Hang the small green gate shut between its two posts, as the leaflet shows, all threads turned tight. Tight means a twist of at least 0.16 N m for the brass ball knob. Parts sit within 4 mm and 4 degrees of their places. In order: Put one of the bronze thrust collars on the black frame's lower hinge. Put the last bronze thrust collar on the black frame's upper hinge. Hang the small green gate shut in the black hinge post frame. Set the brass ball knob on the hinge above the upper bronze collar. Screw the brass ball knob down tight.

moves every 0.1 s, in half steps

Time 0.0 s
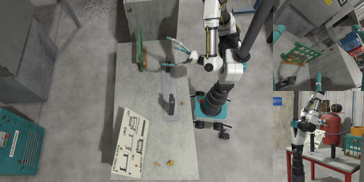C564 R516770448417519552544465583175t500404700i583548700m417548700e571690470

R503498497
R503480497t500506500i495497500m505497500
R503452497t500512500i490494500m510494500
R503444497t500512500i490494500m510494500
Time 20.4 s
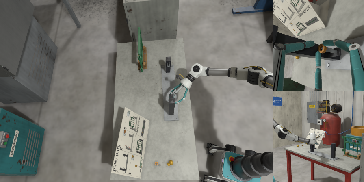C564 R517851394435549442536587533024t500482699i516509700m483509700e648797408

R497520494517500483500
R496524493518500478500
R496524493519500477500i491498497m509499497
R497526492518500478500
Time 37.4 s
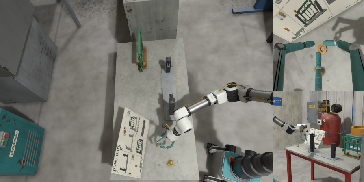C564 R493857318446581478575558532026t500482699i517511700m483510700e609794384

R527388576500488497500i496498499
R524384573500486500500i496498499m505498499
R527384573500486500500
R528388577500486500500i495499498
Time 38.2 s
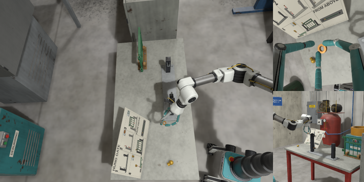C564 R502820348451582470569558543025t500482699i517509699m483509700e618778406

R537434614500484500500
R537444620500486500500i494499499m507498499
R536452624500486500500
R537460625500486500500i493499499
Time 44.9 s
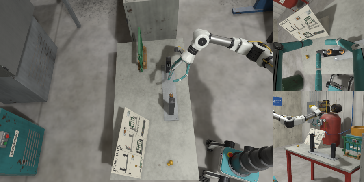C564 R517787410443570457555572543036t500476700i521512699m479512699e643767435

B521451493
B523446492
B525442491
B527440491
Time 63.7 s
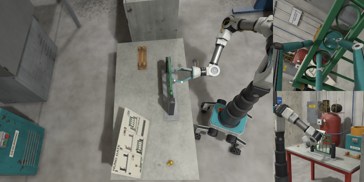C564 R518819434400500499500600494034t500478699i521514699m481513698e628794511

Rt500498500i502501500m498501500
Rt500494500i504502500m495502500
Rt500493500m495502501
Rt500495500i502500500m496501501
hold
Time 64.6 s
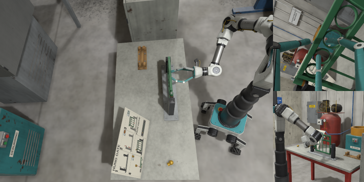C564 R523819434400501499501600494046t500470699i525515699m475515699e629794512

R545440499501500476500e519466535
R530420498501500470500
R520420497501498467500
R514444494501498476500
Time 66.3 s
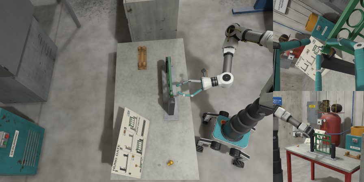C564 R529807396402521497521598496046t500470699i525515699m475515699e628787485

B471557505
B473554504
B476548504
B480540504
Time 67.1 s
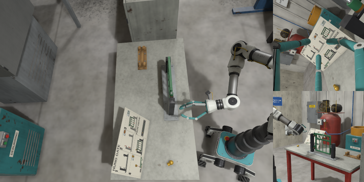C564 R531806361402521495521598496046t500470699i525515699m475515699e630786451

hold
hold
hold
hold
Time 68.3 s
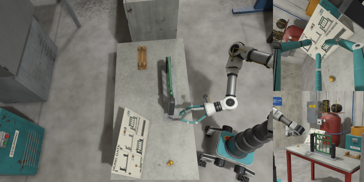C564 R530814355405527487527596501038t500474699i521512699m478512699e627787448

R494598408510470479500t500499501i502501501m498502501e461504471
R493598407510470479500
R491596405510470479500
R491596405510470479500i502501500
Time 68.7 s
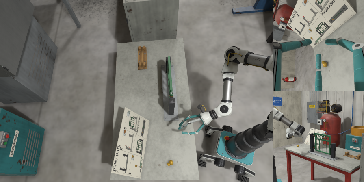C564 R529834337413541472539591513041t500473699i523513700m477514700e620789442

R491594403510470479500t500499500m499500500
R491592400508472480500
R490590398508472480500
R489590400508474480500
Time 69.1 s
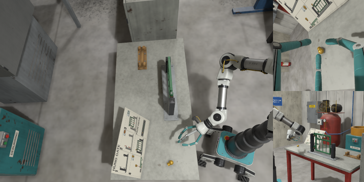C564 R528849322423550462545586523042t500472699i524513699m476514700e611790432

R483592403508474480500
R480594408508474480500
R478586423507476482500
R478572440505480486500
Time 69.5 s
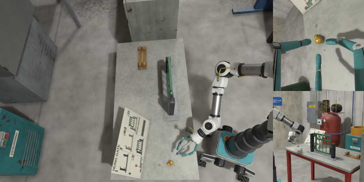C564 R526865306435560454550580533042t500472699i524514699m476514700e602791419

R484546462504486490500
hold
hold
hold
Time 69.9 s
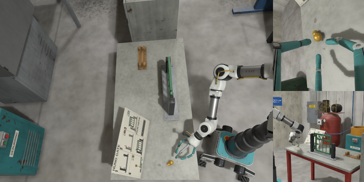C564 R524871301440563451551577538042t500472699i524514699m476514700e599790414

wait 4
R499500499
hold
hold
R500500497
hold
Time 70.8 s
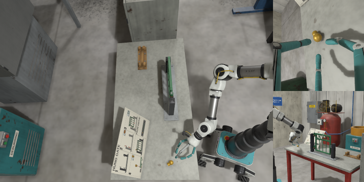C564 R524871301440564451551577538042t500472699i524514699m476514700e599790414

hold
R483510483
R464520468
R451528458
R453532460
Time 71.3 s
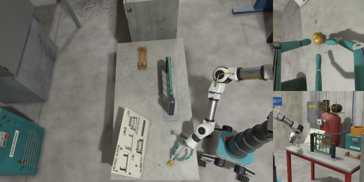C564 R520873299440563451551577538042t500472699i524514699m476514700e597792408

R463534467
R471534475500502500500
R480532481
R486526483
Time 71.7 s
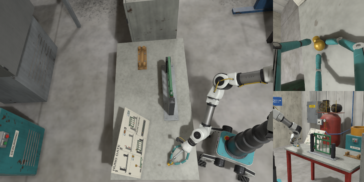C564 R513880293440564451552577537042t500472699i524514699m476514700e597795400

R491516489500500500500
hold
hold
Ri501502501
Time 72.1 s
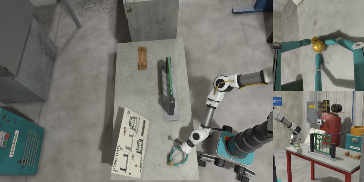C564 R512882292440564451552577537041t500472699i523512699m476513699e597797397

hold
Ri501503501
Rt500506500i496500501m505498500
Rt500510500i496499500m509496500
Rt500505500i496499500m504498500
Rt500500499i495499500m504498500
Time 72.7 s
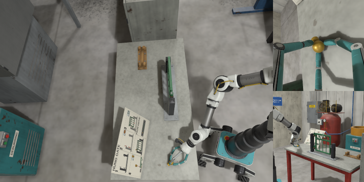C564 R512882292440564451552577537030t500478700i520511699m482511700e598797397

Rt500499500i496498500m500499500
Rt500501500i500501500m501500500
Rt500508498i493497497m508496497
Rt500514496i485492494m516491494
Rt500517495i479488492m521487492
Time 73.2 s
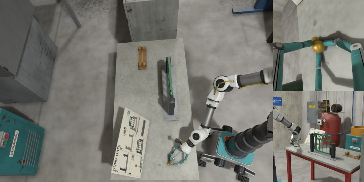C564 R512882292440564451552577537027t500480699i517510699m483510699e598797397

Rt500511497i486492495m514491495
R500486500
R500464503500502497500
R499436518498508490500t500510497
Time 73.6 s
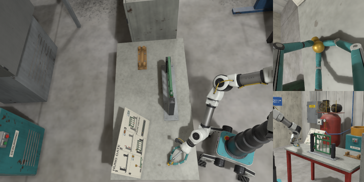C564 R512880292441564451552577537027t500480699i517510699m483510699e597796398

R498416545498516479500t500512496i484490494m516490494
R498402571497522469500t500514496i482489494m518489493
R500396581498526462500t500515495i480488492m520488492
R501394585498528459500
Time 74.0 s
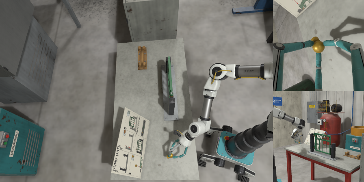C564 R512864304446572457569567528026t500480698i517510699m484510699e588777408

R503392583498528459500
R500390583496528458500
R501388582496528458500
R498386582496528458500
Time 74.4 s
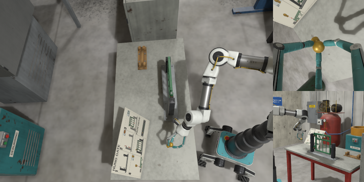C564 R512848319458583463586550514026t500480698i517510699m484510699e583750417

R498384579498528459500
R498384579498528459500
R498382579498528459500
R500382578496528458500
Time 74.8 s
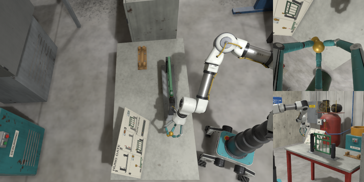C564 R513830333472590467596529498026t500480698i517510699m484510699e584724419

R500384578496528458500
R501384579495528459500
R501386582495528459500
R503390586495528459500
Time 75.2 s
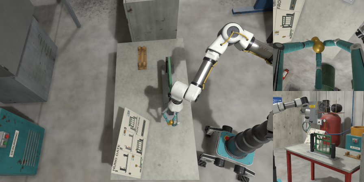C564 R514812347488594468598506481026t500480698i517510699m484510699e589714425

R501394590496528458500e519484521
R502402599496528458500e513484513
R500412606496528458500e509492508
R502428616495528459500e504498507
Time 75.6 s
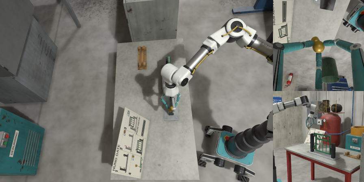C564 R515797364505594466592483466026t500480698i517510699m484510699e592711429

R503446626495528459500e499512504
R504474631495528459500e490528499
R504504631495528459500e479548490
R503534615498524462500e471562478
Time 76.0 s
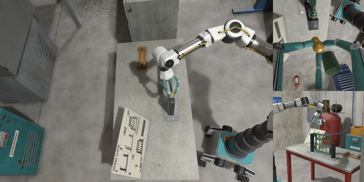C564 R516793386521590461579461453026t500480698i517510699m484510699e592714430

R504558585498522467500e463570469
R504558551500516475500
Rm521489492
R503514506
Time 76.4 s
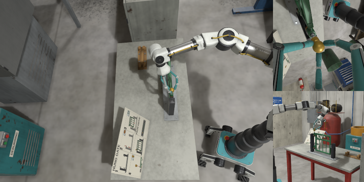C564 R517801395529586457568450447026t500480698i517510699m484510699e587724425

hold
hold
hold
hold
Rt500514496i479489492m520488492
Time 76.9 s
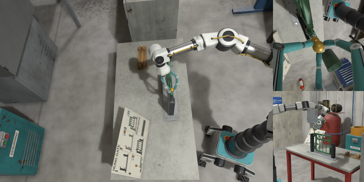C564 R517802395530586458568450446026t500480698i517510699m484510699e587724425

R503496494
hold
hold
hold
hold
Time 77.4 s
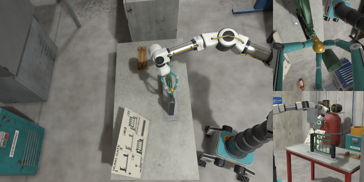C564 R517801395529586458568450446026t500480698i517510699m484510699e587724425

R504498499497500497500
R504502499496500496500
R503506500
R501508499
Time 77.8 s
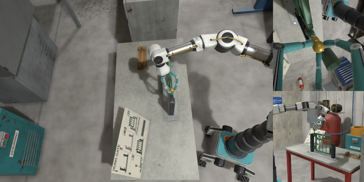C564 R517802395531585456567448447026t500480698i517510699m484510699e586726424

R503506497
R503504497
R503504497
R503506497
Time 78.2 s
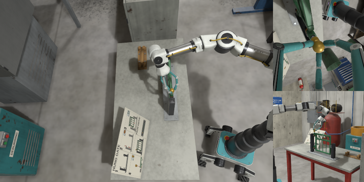C564 R517804395531584456567448447026t500480698i517510699m484510699e586727424

hold
R504504496
hold
hold
R503498497
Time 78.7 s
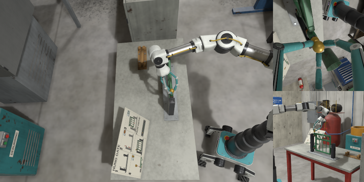C564 R517805395531584456567448448026t500480699i517510699m484510699e586728424

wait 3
Rt500507498i489495496m510494496
Rt500499500i500500501m500500501
Ri501500500m499500500
Rt500498500i501501500m499501500
Rt500498500i502501499m499501499
Rt500497500i502501500m498501500
Rt500497500i503502500m497502500
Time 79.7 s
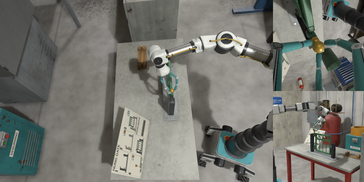C564 R517805395531584456567448448033t500476699i520512699m481512699e586728424

Rm496502500
Rt500498500i503501500
Ri502501500m498501500
R503496494507500504500t500498501
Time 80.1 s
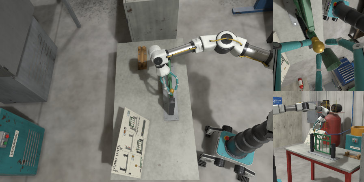C564 R517805395531584456567448447040t500474699i523513699m477514699e586728424

R506494491520500514500
R508492489531500522500m499500500e536436543
R513492487537500528500e542422543
R514492486539500529500e536420529
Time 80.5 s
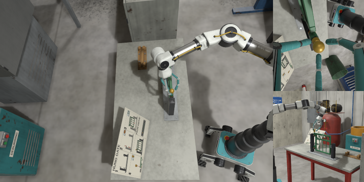C564 R517805395523592469572463441042t500472700i524514699m477514699e591719429

R511494486539500529500
R510496484539500529500
R510496484540500528500
R510496487533500524500
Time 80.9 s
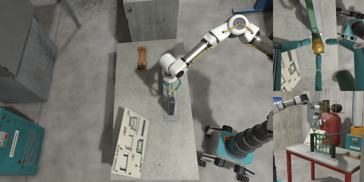C564 R517805394507599491576489436042t500472700i524514699m476514699e596706431

hold
hold
hold
hold
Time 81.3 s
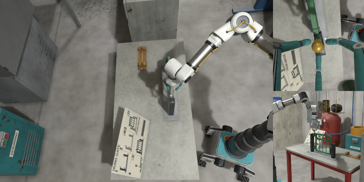C564 R518805394500600500576499435042t500472700i524514699m476514699e597702431

hold
Rt500503500i499499501m501499501
Rt500509500i494496501m506496501
Rt500503500i499499500m501499500
Rt500505499i493496498m507496498
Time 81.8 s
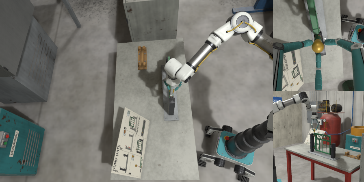C564 R518805394500600499576499435034t500477700i521512700m479512700e597702431

Rt500509497i489494496m511494496
Rt500514495i484491494m516490494
Rm514492495
Rt500515496i486492495m515491495
R501496496501508501500t500514496
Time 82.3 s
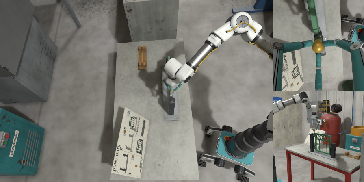C564 R518805394500600499576499435027t500479699i516510698m483510698e597702431

R501496496501544501500e497488489
R501496496501584501500i486491495e497478480
R501496496500616500500e495472473
R501498496500630500500
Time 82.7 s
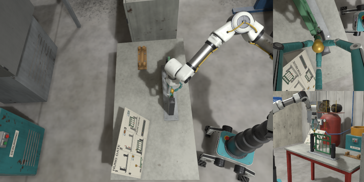C564 R517805394500600500547500412027t500479699i517509698m484510698e597699428

R503496497500634500500e497490489
R503496497501634499500i485492495m513489495
R503496497501634499500e497508503
R503496497501634499500
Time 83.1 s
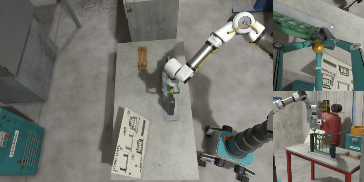C564 R517805394500600500482500402027t500479699i516509698m483510698e597697426

R503496497500634500500e499506504
R503496497500634500500
R504496496500634500500e500504503
R504496496500634500500
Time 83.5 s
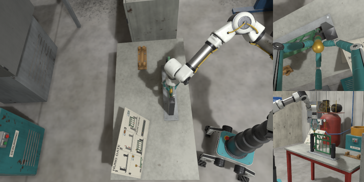C564 R517805394500600500413500450027t500479699i516510698m483510699e597697426

R504496496500634500500e500508506
R504496496500636500500i487490495m515489494
R504496496500636500500e497510506
R504496496500634500500
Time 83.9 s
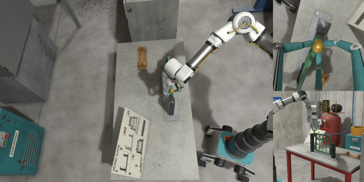C564 R517805394500600500403500525027t500480698i516510698m483511699e597696426

R504496496500634500500e497510506
R504496496500634500500
R504496496500634500500e497510506
R503496494500634500500t500512497i485490495m514487494
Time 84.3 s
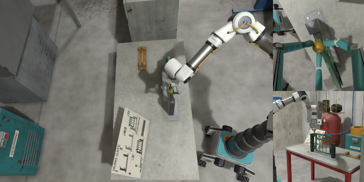C564 R517805395500600500440500580027t500480698i517510698m484511698e597696426

R503496494500634500500e497512506
R503496494500636500500
R503496494500636500500
R503496494500628500500
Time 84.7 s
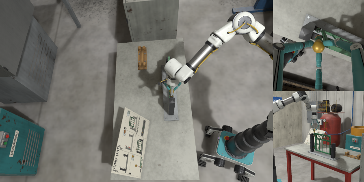C564 R517805395500600500522500597027t500480699i517510699m484511698e597696425

R503496494500592500500
hold
hold
Ri483491494m512487494
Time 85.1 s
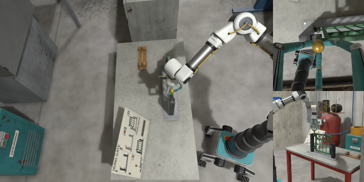C564 R518805395500600500559500581027t500480699i518509699m484511698e596694423

hold
hold
Rt500506498i492495497m506494497
Rt500501500i500499500m501500500
Rt500499500i501500500m499501500
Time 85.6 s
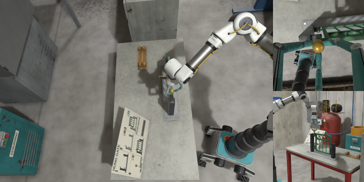C564 R518805395500600500559500581029t500479699i519510699m484511698e596694423

Rt500498500i501501500m499501500
Rt500498500i501501500m498501500
Rt500498500i501500500
hold
Rm499500500
R500498497500492500500
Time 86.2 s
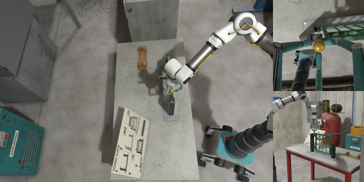C564 R518805394500600500559500581034t500476699i521511699m482512698e596694423

R500500497501478501500e497506503
R499500499501448501500
R500500497501414501500m499500500
R500500497500386500500t500499500i501501500m498500500e500534528
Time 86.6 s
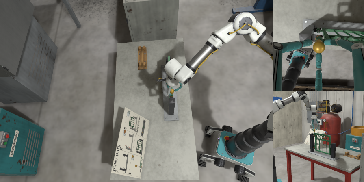C564 R517805394500600500544500590034t500476699i521511699m481512699e596696425

R501500499500370500500
R501498499501364499500e499538527
R503498497501364499500m499500501
R503496497501364499500e500534523
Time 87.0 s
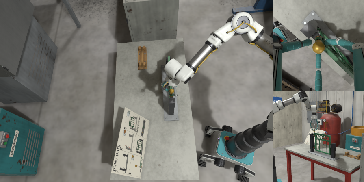C564 R517805394500600501463499593037t500475699i522512699m479512699e597701429

R501498496500364500500
R500498497500362500500e500532520
R501498499500362500500
R500498497500362500500e499530516
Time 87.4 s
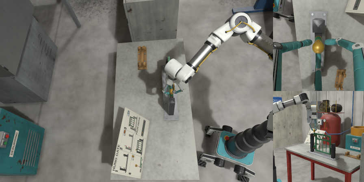C564 R517805394499600500408499539037t500475699i522512699m478512700e597706433

R503498497501364499500
R501498499501364499500e499524510
R501498496501364499500
R500498497500364500500e499524510
